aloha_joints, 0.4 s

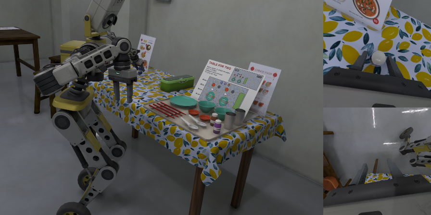R joints 120 99 -90 129 -79 113 -26, 270 -400 247, 8 -5 -100, -84 53 -9, 56. L joints 91 109 -123 58 -79 26 10, 167 844 38, 31 53 -79, 87 -50 0, 56. Torso joints 334. Base. Camera 467 -1417 646, -4 92 -38, 99 8 9
[1.594, 1.898, -2.149, 1.009, -1.386, 0.446, 0.182, 0.51, 2.091, 1.721, -1.576, 2.255, -1.384, 1.966, -0.454, 0.51, 0.334, 0.000, 0.000, 0.000]

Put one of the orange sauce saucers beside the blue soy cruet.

[1.518, 1.961, -2.013, 1.106, -1.494, 0.494, 0.261, 0.51, 2.090, 1.724, -1.578, 2.256, -1.386, 1.964, -0.456, 0.51, 0.335, 0.000, 0.000, 0.000]
